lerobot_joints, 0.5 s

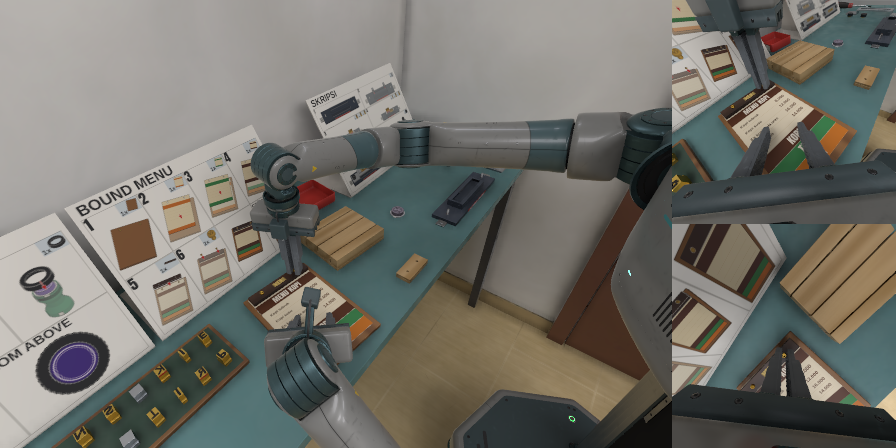R joints 78 23 -70 77 -105 102 142, 711 -146 884, 0 0 -100, -100 4 0, 8. L joints 36 7 -17 104 -122 96 -33, 637 -15 879, 19 -75 -64, -97 -24 0, 50. Torso joints 640. Base. Camera 489 380 1454, 17 -76 -63, -98 -18 -5
{"right_j1.pos": 78.2, "right_j2.pos": 23.0, "right_j3.pos": -69.9, "right_j4.pos": 76.5, "right_j5.pos": -104.7, "right_j6.pos": 102.1, "right_j7.pos": 142.5, "right_grip.pos": 6, "left_j1.pos": 36.1, "left_j2.pos": 6.9, "left_j3.pos": -17.0, "left_j4.pos": 103.7, "left_j5.pos": -121.7, "left_j6.pos": 95.7, "left_j7.pos": -33.1, "left_grip.pos": 39, "t1.pos": 639.7, "forward.pos": 0.0, "left.pos": 0.0, "turn_left.pos": 0.0}

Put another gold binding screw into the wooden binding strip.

{"right_j1.pos": 77.7, "right_j2.pos": 22.7, "right_j3.pos": -69.0, "right_j4.pos": 76.4, "right_j5.pos": -105.4, "right_j6.pos": 102.6, "right_j7.pos": 154.8, "right_grip.pos": 18, "left_j1.pos": 36.1, "left_j2.pos": 6.9, "left_j3.pos": -17.1, "left_j4.pos": 103.6, "left_j5.pos": -121.8, "left_j6.pos": 95.7, "left_j7.pos": -33.1, "left_grip.pos": 39, "t1.pos": 639.6, "forward.pos": 0.0, "left.pos": 0.1, "turn_left.pos": 0.0}
